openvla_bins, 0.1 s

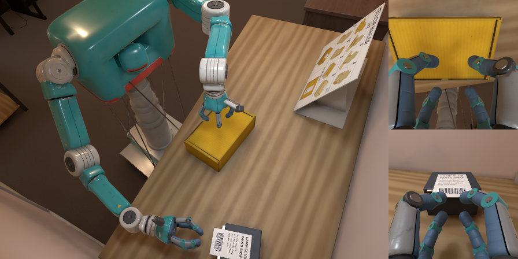R 11 323 815, 97 17 -20, -12 96 24, 29, tips 0 -21 123, 21 0 123, 0 21 123, -20 0 123. L 77 -43 910, 12 54 83, 10 83 -55, 54, tips 0 34 123, 34 0 123, 0 -33 123, -33 0 123. Base. Camera 939, -12 -54 -83

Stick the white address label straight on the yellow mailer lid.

128 128 129 128 128 128 58 128 128 128 128 128 128 128 128 128 128 128 128 128 128 128 128 128 128 109 128 128 128 128 128 128 128 128 128 128 128 128 128 128 128
